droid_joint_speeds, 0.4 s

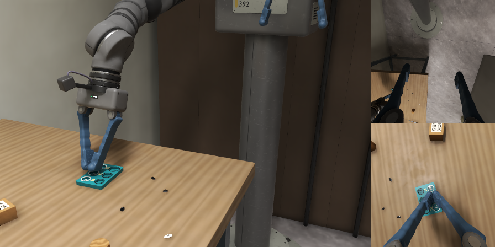R joints 76 4 -88 31 -127 71 9, 787 -111 28, 35 1 -94, 3 -100 0, 0. L joints 104 48 -82 127 -114 123 -141, 378 174 295, 0 0 -100, 0 100 0, 124. Camera 1295 392 365, -82 -46 -34, -48 87 0

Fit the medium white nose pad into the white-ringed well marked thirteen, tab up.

[-0.01, -0.01, 0.00, -0.02, 0.00, -0.01, -0.01, 0.88, 0.00, 0.00, 0.00, 0.00, 0.00, 0.00, 0.00, 0.00]
